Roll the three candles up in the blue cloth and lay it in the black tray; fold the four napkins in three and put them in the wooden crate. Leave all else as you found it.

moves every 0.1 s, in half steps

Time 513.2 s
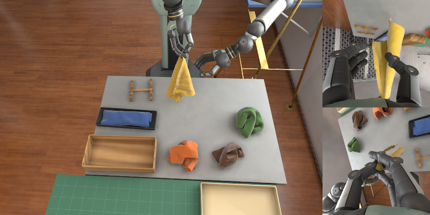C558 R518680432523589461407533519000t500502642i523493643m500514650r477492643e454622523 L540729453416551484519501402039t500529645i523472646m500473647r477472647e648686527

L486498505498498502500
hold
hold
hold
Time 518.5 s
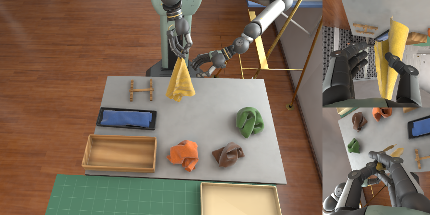C558 R517680431523589460407533519000t500502642i523493643m500514650r477492643e453622523 L536730453415550483520500402039t500529645i523472646m500473647r477472647e646687525

L462516496
R498498504 L458518496t500498500m500502500r500502500
L458518496i500501500m500501500
L458514496t500498500i500501500m500502500r500502500e476502469
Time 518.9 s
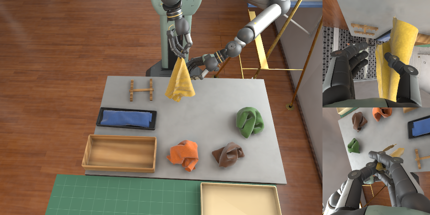C558 R517680431523589460407533519000t500502642i523493643m500514650r477492643e453622523 L527734452415550483520500402036t500528645i523473646m500474647r477474647e642689519

L460508496t500497499
L464504494t500493498i500503499m500503499r500503499
L472502495t500499500i500502500m500501500r500501500
L478500499
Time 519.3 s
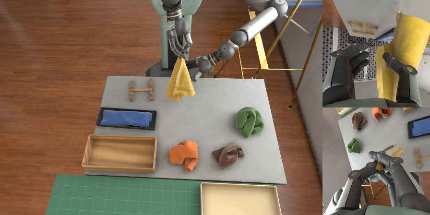C558 R517680431523589460407533519000t500502642i523493643m500514650r477492643e453622523 L520736450415550483520500402030t500524644i523475646m500476646r477476646e638689514

L488500501
hold
hold
Lt500498500i500501500m500502500r500502500
Lt500495500i500505500m500505500r500505500
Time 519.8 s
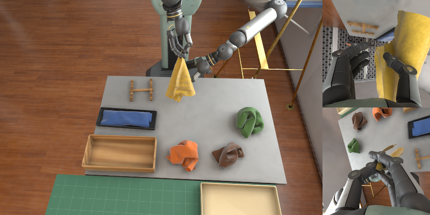C558 R517680431523589460407533519000t500502642i523493643m500514650r477492643e453622523 L519736450415550483520500402030t500525645i523476646m500477647r477477647e637690513

Lt500495500r500505500
Lt500495500i500505500m500505500r500505500
Lt500495500i500505500m500505500r500505500
Lt500495500i500505500m500505500r500505500
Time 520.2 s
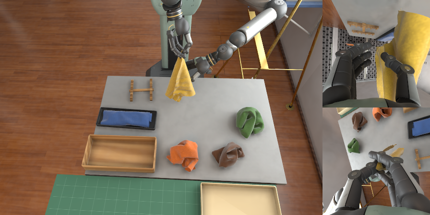C558 R517680431523589460407533519000t500502642i523493643m500514650r477492643e453622523 L519736450415550483520500402020t500519645i523481646m500482647r477482647e637690513

Lt500495500i500505500m500505500r500505500
Lt500495500i500505500m500505500r500505500
Lt500495500i500505500m500505500r500505500
Lt500495500i500505500m500505500r500505500
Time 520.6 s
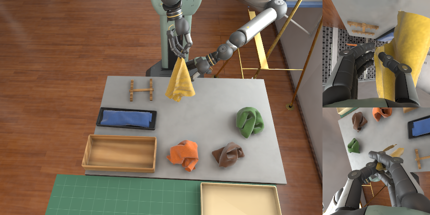C558 R517680431523589460407533519000t500502642i523493643m500514650r477492643e453622523 L519736450415550483520500402007t500513645i523488647m500488647r477488647e637690513

Lt500495500i500505500m500505500r500505500
Lt500495500i500505500m500505500r500505500
Lt500495500i500505500m500505500r500506500
Lt500495500i500505500m500505500r500506500
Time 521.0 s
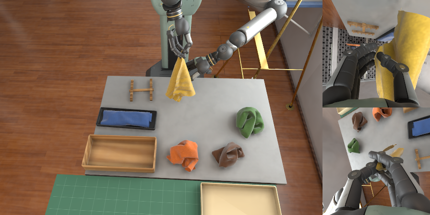C558 R517680431523589460407533519000t500502642i523493643m500514650r477492643e453622523 L519736450415550483520500402000t500509646i523494647m500492647r477494647e637690513

Lt500494500i500505500m500506500r500506500
Lt500493499i500505500m500508499
Lt500494497i500502499m500506498r500503499
Lt500487494i500505498m500510496r500506498
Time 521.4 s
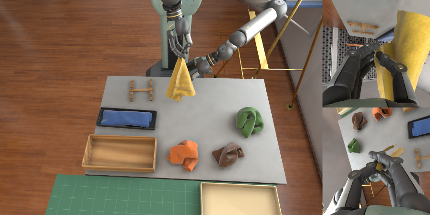C558 R517680431523589460407533519000t500502642i523493643m500514650r477492643e453622523 L519736450415550483520500402000t500508647i523498646m500492649r477499647e637690513

Lt500481490i500507496m500514494r500509496
Lt500480490i500507497
Lm500516493r500506497
hold
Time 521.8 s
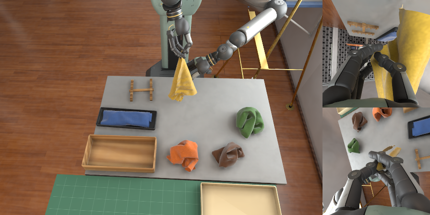C558 R517680431523589460407533519000t500502642i523493643m500514650r477492643e453622523 L519736450415550483520500402000t500504645i523505643m500489650r477507644e637690513

hold
hold
hold
hold
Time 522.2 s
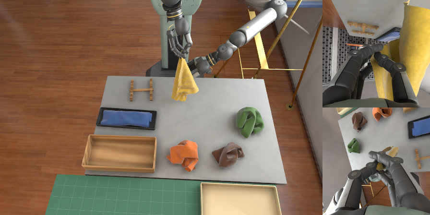C558 R517680431523589460407533519000t500502642i523493643m500514650r477492643e453622523 L519736450415550483520500402000t500504645i523506643m500489650r477507643e637690513

hold
hold
hold
hold
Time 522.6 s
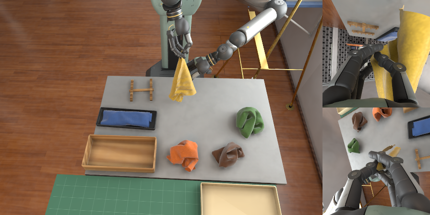C558 R517680431523589460407533519000t500502642i523493643m500514650r477492643e453622523 L519736450415550483520500402000t500504645i523506643m500489650r477507643e637690513

hold
hold
hold
hold
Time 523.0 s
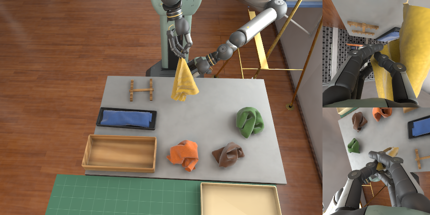C558 R517680431523589460407533519000t500502642i523493643m500514650r477492643e453622523 L519736450415550483520500402000t500504645i523506643m500489650r477507643e637690513

hold
hold
hold
hold
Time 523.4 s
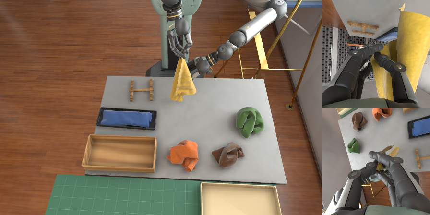C558 R517680431523589460407533519000t500502642i523493643m500514650r477492643e453622523 L519736450415550483520500402000t500504645i523506643m500489650r477507643e637690513

hold
hold
hold
hold
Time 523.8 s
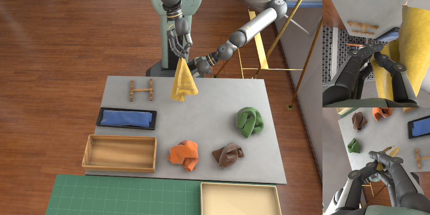C558 R517680431523589460407533519000t500502642i523493643m500514650r477492643e453622523 L519736450415550483520500402000t500504645i523506643m500489650r477507643e637690513

R494498506502504498500 L504496506498500498500
R489500511504508494500 L512492509498500494500
R483500517506514492500 L521488511496502492500
R479500521507518490500 L527484513495504490500
